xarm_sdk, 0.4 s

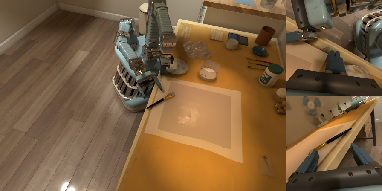R 298 615 755, 4 99 -14, 96 -8 -25, 94. L 170 512 766, 1 0 -100, -43 -90 0, 3. Camera 734 1226 1580, -35 -56 -75, -88 47 5
right.set_servo_cartesian([297.5, 615.1, 754.9, -118.3, -73.4, 24.8])
right.set_gripper_position(850)
left.set_servo_cartesian([170.2, 512.5, 766.0, -179.7, -0.4, -25.5])
left.set_gripper_position(27)

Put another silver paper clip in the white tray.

right.set_servo_cartesian([297.3, 615.4, 748.6, -123.7, -73.9, 30.1])
left.set_servo_cartesian([163.1, 495.9, 764.4, -179.9, -0.4, -25.5])
left.set_gripper_position(58)
